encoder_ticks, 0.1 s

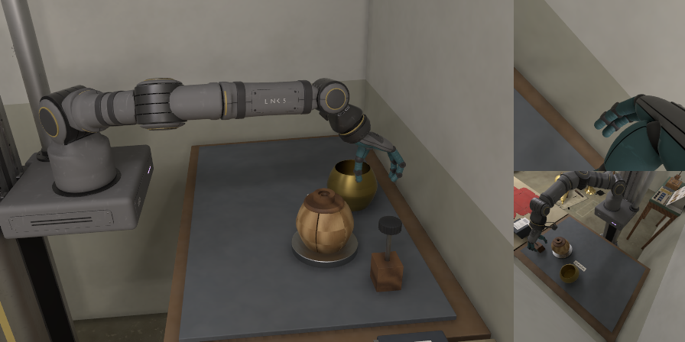R joints 41 75 73 56 -77 48 15, 690 -94 196, 0 0 -100, 100 1 0, 58, tips 13 4 104, 18 74 105, 3 75 105. Torso joints 585. Base. Camera 418 -992 694, 2 89 -46, 100 -5 -5
2513,2906,2875,2688,1168,2597,2224,58,13,4,104,18,74,105,3,75,105,585,0,0,2048

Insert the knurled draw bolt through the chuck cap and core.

2514,2907,2876,2688,1169,2597,2222,58,13,3,104,18,74,105,3,75,105,585,0,-4,2048
